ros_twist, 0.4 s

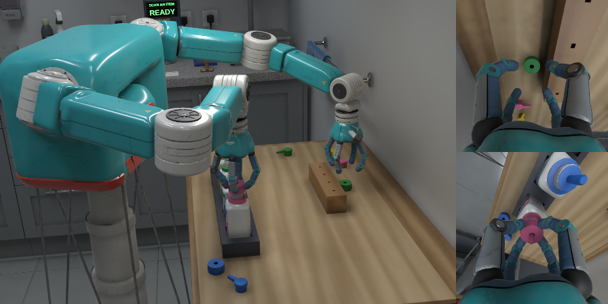R 359 -92 172, 1 0 -100, 100 5 1, 30, tips 0 -22 122, 21 0 122, 0 21 122, -22 0 122. L 588 239 85, 0 0 -100, -42 -91 0, 60, tips 0 37 123, 36 0 123, 0 -37 123, -37 0 123. Base. Camera 609 -1228 730, -21 90 -38, 98 21 -5

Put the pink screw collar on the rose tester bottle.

right_twist: {linear: {x: -0.001, y: 0.000, z: 0.000}, angular: {x: 0.01, y: 0.00, z: -1.77}}
right_gripper: {position: 0.015}
right_thumb: {thumb_x: 0.000, thumb_y: 0.000, thumb_z: 0.000}
right_index: {index_x: 0.000, index_y: 0.000, index_z: 0.000}
right_middle: {middle_x: 0.000, middle_y: 0.000, middle_z: 0.000}
right_ring: {ring_x: 0.000, ring_y: 0.000, ring_z: 0.000}
left_twist: {linear: {x: 0.000, y: 0.000, z: 0.000}, angular: {x: 0.00, y: 0.00, z: 0.00}}
left_gripper: {position: 0.060}
left_thumb: {thumb_x: 0.000, thumb_y: 0.000, thumb_z: 0.000}
left_index: {index_x: 0.000, index_y: 0.000, index_z: 0.000}
left_middle: {middle_x: 0.000, middle_y: 0.000, middle_z: 0.000}
left_ring: {ring_x: 0.000, ring_y: 0.000, ring_z: 0.000}
cmd_vel: {linear: {x: 0.000, y: 0.000}, angular: {z: 0.000}}
